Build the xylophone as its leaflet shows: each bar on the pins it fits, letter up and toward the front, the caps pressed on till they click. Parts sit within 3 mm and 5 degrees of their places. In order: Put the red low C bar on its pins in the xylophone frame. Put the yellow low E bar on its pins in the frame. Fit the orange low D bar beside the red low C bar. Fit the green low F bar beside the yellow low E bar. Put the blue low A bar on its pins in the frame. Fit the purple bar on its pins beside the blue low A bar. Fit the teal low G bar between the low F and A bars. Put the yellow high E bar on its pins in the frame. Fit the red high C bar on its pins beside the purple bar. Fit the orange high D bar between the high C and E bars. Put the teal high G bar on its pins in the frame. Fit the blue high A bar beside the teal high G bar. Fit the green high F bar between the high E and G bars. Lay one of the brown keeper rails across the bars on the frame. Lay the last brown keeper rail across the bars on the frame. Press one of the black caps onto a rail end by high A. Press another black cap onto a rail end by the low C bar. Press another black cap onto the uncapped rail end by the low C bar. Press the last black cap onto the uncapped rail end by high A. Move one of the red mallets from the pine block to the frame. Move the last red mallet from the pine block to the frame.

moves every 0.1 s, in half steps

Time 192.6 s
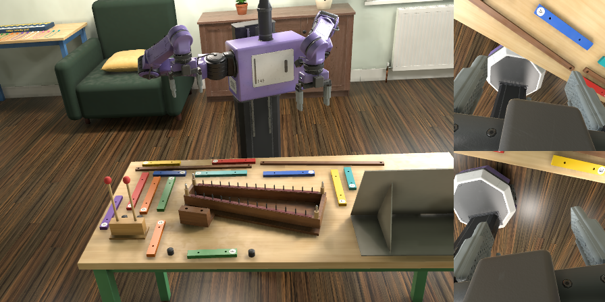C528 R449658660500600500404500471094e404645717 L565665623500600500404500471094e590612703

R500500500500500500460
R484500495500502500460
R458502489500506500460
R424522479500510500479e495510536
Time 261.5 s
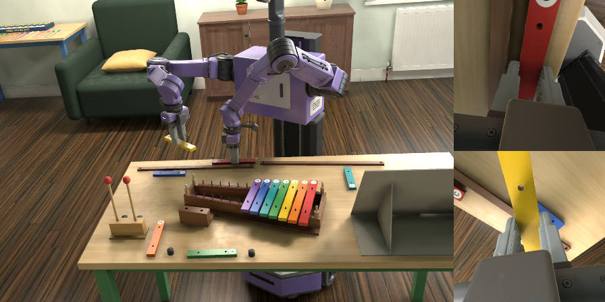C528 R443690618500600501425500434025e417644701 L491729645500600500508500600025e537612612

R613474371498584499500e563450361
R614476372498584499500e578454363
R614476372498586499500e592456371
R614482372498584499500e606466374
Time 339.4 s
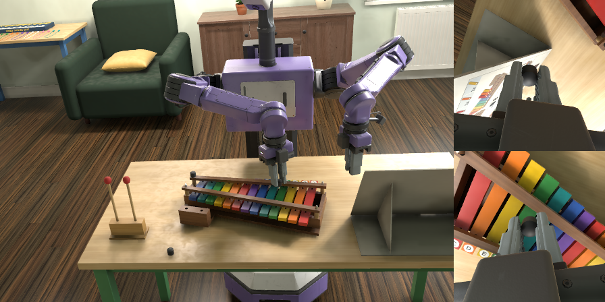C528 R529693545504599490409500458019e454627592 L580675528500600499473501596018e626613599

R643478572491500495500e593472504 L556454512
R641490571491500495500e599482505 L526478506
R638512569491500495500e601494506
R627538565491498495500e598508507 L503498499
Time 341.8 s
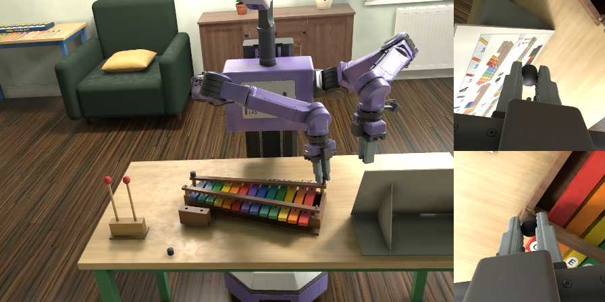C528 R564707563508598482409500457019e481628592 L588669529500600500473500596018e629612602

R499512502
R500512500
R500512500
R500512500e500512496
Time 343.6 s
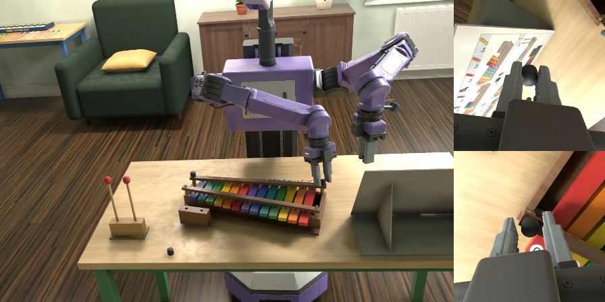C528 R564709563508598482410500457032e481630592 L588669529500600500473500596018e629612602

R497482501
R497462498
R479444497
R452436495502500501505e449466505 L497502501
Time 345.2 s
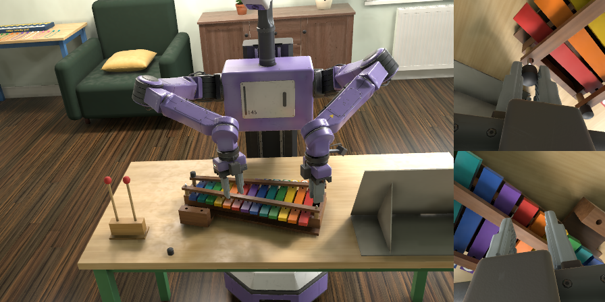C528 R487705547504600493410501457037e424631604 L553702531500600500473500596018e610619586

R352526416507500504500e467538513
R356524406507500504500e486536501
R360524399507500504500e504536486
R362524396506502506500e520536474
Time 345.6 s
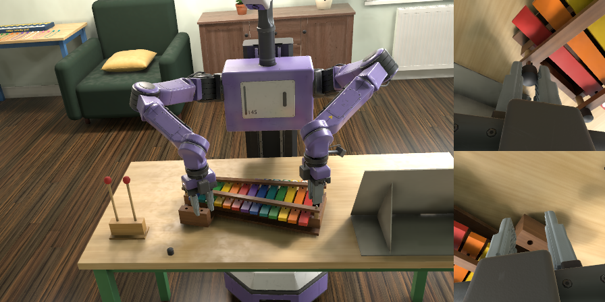C528 R463709532503600497410501457037e420637605 L552702531500600500473500596018e609619586

R367528394506500506500e535542465
R372534397504500505500e552548451
R395546415502500504500e555552453
R420556439e548552461
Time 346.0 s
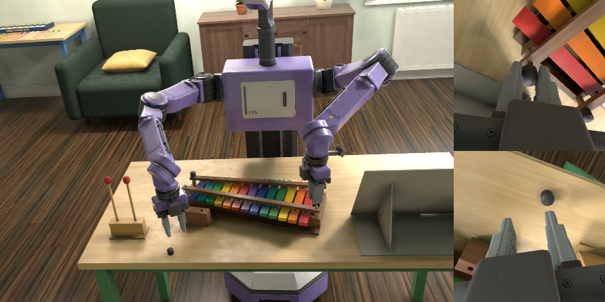C528 R443715516501600501410501457037e427645598 L552702531500600500473500596018e609619586

R453546465501500503500e536542475
hold
hold
hold
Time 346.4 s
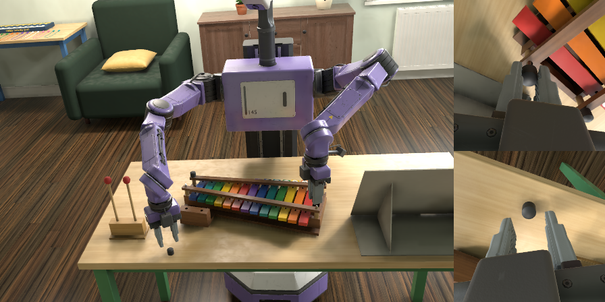C528 R439719513500600501410501457037e431650595 L552702531500600500473500596018e609619586

hold
hold
L502504501
L504508500
L506510501
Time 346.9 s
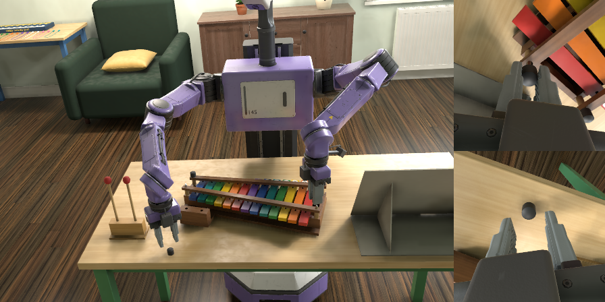C528 R439719513500600501410500457037e431650595 L552703531500600500473500596018e609619586

L506512501
L503512502
L503512502
L503512502
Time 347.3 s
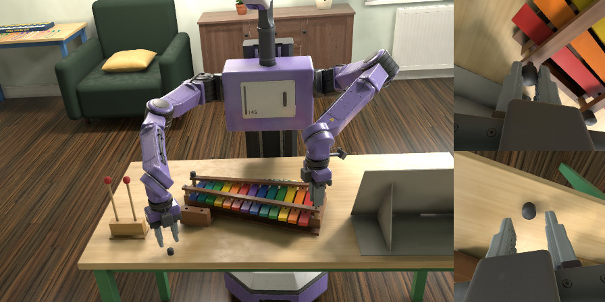C528 R439719513500600501410500457037e431650595 L553705531500600500473500596018e610620585

L503512499
L502512501
L500512500
L500512500
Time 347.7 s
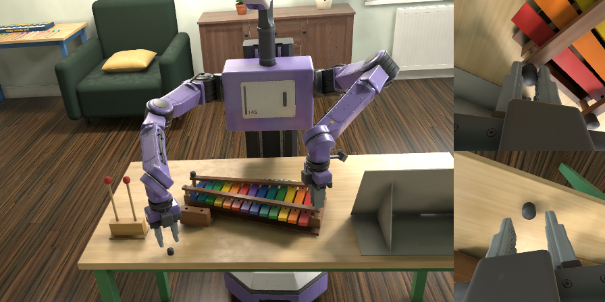C528 R439719513500600501410500457037e431650595 L554707531500600500473500596018e610621585

L500512500
L500512500
L500512500
L500512500
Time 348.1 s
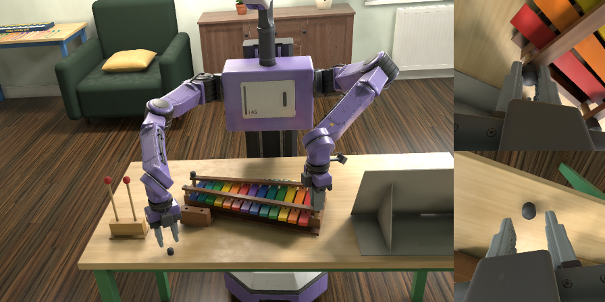C528 R439719513500600501410500457037e431650595 L553709531500600500473500596018e610622584

L500512500
L500516500
L500520500
L501502498
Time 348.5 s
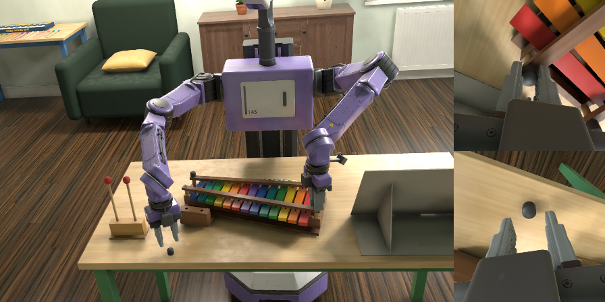C528 R439719513500600501410500457037e431650595 L553709531500600500473500596018e609622584

hold
hold
hold
hold
hold
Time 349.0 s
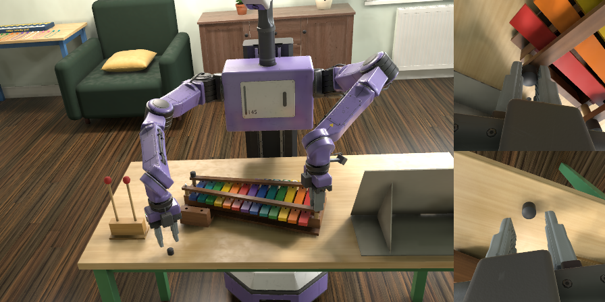C528 R439719513500600501410500457037e431650595 L553709531500600500473500596018e609622584

R502524501
R501546503498500499500
R500564504
R499562502
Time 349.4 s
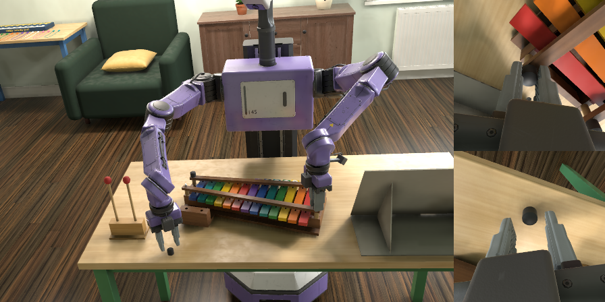C528 R439725514500600500410500457037e431652595 L553709531500600500473500596018e609622584

R500544500
R503524499499500502463
hold
hold
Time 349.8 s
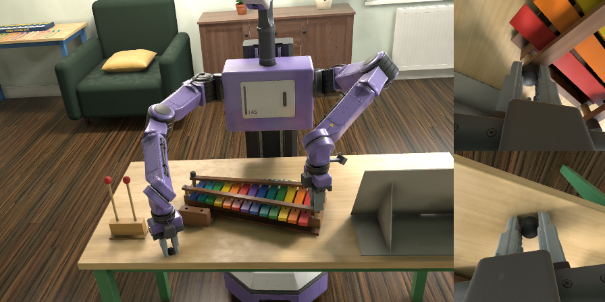C528 R440730514500600500410500457019e432655595 L553709531500600500473500596018e609622584

hold
L502502501500500500513
hold
L500500500
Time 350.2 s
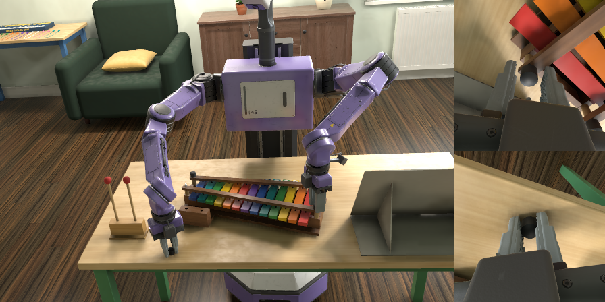C528 R439730514500600500410500457019e432655595 L554709531500600500473500596031e609622584

hold
R501494503 L500494500
R507468511 L500480500
R521438524 L500462500
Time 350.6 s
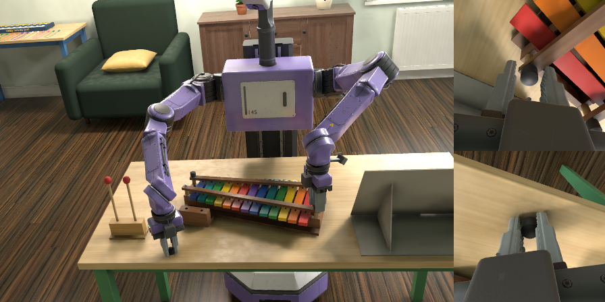C528 R440729514500600500410500457019e431654595 L553708531500600500473500596031e610621585

R549414552e446440538 L500444500
R573408582501500498500e437434549 L501432503
R588410607e437432556 L499414502
R587414621e441438561 L499402502
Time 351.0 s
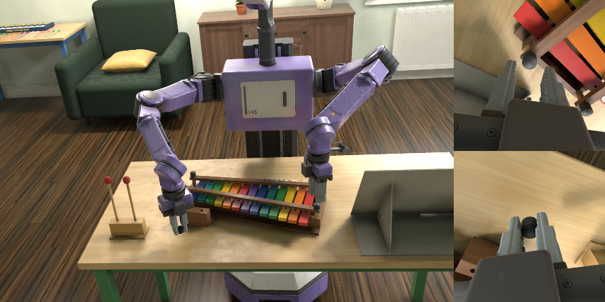C528 R449715525500600499410499457019e421643603 L553698531500600500473500596031e610617587

R568416633e441444570 L500408500
R543414641e438450582 L502426501
R507414646e431460598 L500456500
R479422647e427480613 L500478500
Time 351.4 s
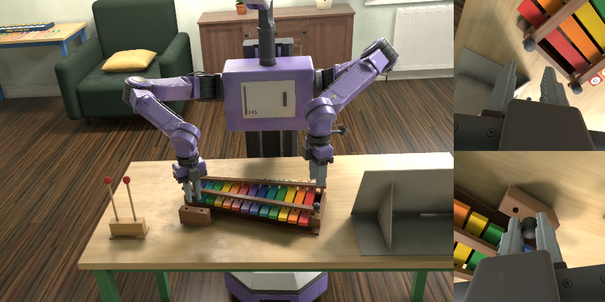C528 R458701547500600498410499457019e411634616 L554685531500600500473500596031e610612590

R455448648
R447482643 L499498502498500499500
R455524608
R471554569 L500500500
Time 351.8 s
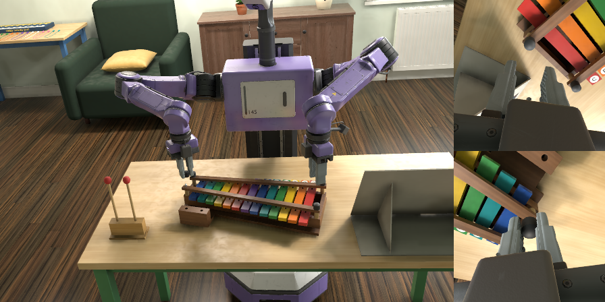C528 R451696570501600498410500457019e399637637 L553684531500600499474501596031e610612591

R486552531
hold
hold
hold
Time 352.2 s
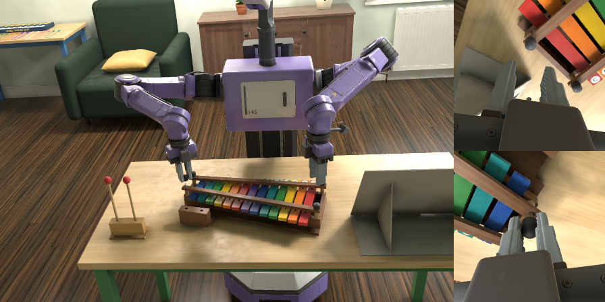C528 R449702574500600500410500457019e397640640 L554684531500600499473501596031e610612591

hold
hold
R500502500
R499506502
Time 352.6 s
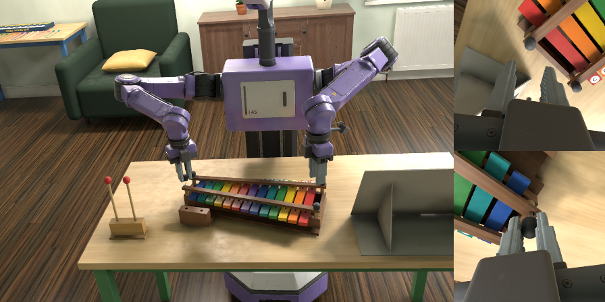C528 R449702574500600500410500457019e397640640 L553684531500600499473501596031e610612591

R498510503
R498512503
R498512503
R498512503
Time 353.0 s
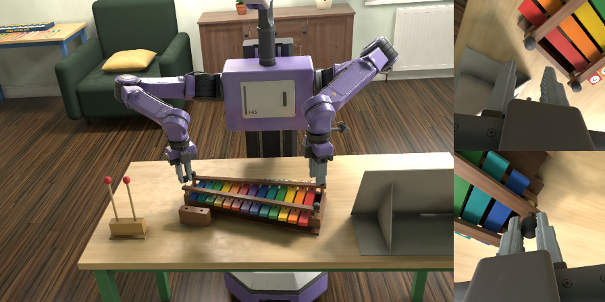C528 R449704574500600500410500457019e397641640 L553684531500600499473501596031e610612591

R499512502
R499512502
R499512502
R500512500
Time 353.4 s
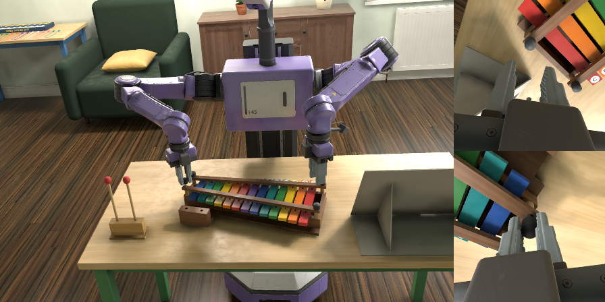C528 R449706575500600500410500457019e397641640 L553684531500600499473501596031e610612591

R500512500
R500512500
R500512500
R500512500
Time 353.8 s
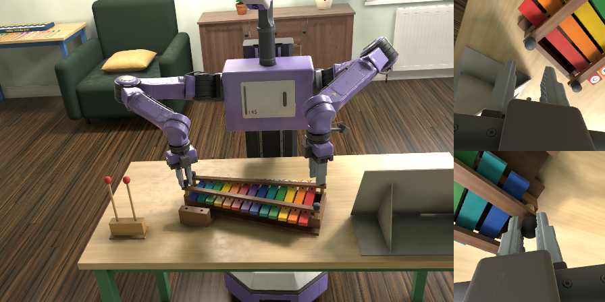C528 R449708574500600500410500457019e397642640 L554684531500600499473501596031e610612591

R500512500
R500512500
R500514500
R499516502
